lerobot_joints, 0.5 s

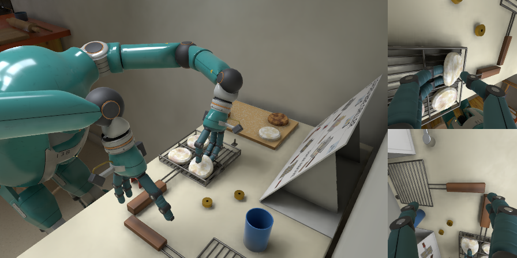R joints 149 73 -109 109 -79 71 76, 551 -193 114, 27 -2 -96, -93 24 -27, 126, tips 0 -75 146, 12 74 147, -12 74 147. L joints 111 57 -68 79 -64 79 -60, 579 77 53, -12 -47 -87, -22 -85 48, 30, tips 0 24 146, 12 -23 147, -12 -23 147. Torso joints 346. Base. Camera 832 -554 608, -34 76 -56, 91 41 0
{"right_j1.pos": 149.3, "right_j2.pos": 73.4, "right_j3.pos": -109.2, "right_j4.pos": 108.8, "right_j5.pos": -78.9, "right_j6.pos": 71.0, "right_j7.pos": 75.8, "right_grip.pos": 100, "right_thumb_x.pos": 0.0, "right_thumb_y.pos": -74.9, "right_thumb_z.pos": 145.6, "right_index_x.pos": 11.5, "right_index_y.pos": 73.7, "right_index_z.pos": 146.7, "right_middle_x.pos": -11.5, "right_middle_y.pos": 73.7, "right_middle_z.pos": 146.7, "left_j1.pos": 110.5, "left_j2.pos": 57.2, "left_j3.pos": -68.4, "left_j4.pos": 78.9, "left_j5.pos": -64.1, "left_j6.pos": 78.8, "left_j7.pos": -59.8, "left_grip.pos": 24, "left_thumb_x.pos": 0.0, "left_thumb_y.pos": 23.6, "left_thumb_z.pos": 145.8, "left_index_x.pos": 11.5, "left_index_y.pos": -23.4, "left_index_z.pos": 146.5, "left_middle_x.pos": -11.5, "left_middle_y.pos": -22.8, "left_middle_z.pos": 146.9, "t1.pos": 346.5, "forward.pos": 0.0, "left.pos": 0.0, "turn_left.pos": 0.0}

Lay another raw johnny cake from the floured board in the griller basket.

{"right_j1.pos": 149.3, "right_j2.pos": 73.5, "right_j3.pos": -109.2, "right_j4.pos": 108.8, "right_j5.pos": -78.9, "right_j6.pos": 71.0, "right_j7.pos": 75.8, "right_grip.pos": 100, "right_thumb_x.pos": 0.0, "right_thumb_y.pos": -74.9, "right_thumb_z.pos": 145.6, "right_index_x.pos": 11.5, "right_index_y.pos": 73.6, "right_index_z.pos": 146.8, "right_middle_x.pos": -11.5, "right_middle_y.pos": 73.6, "right_middle_z.pos": 146.8, "left_j1.pos": 113.5, "left_j2.pos": 57.1, "left_j3.pos": -70.8, "left_j4.pos": 79.5, "left_j5.pos": -68.2, "left_j6.pos": 81.5, "left_j7.pos": -57.5, "left_grip.pos": 24, "left_thumb_x.pos": 0.0, "left_thumb_y.pos": 23.9, "left_thumb_z.pos": 145.9, "left_index_x.pos": 11.5, "left_index_y.pos": -23.2, "left_index_z.pos": 146.4, "left_middle_x.pos": -11.5, "left_middle_y.pos": -22.6, "left_middle_z.pos": 146.8, "t1.pos": 346.5, "forward.pos": 0.1, "left.pos": 0.0, "turn_left.pos": 0.0}
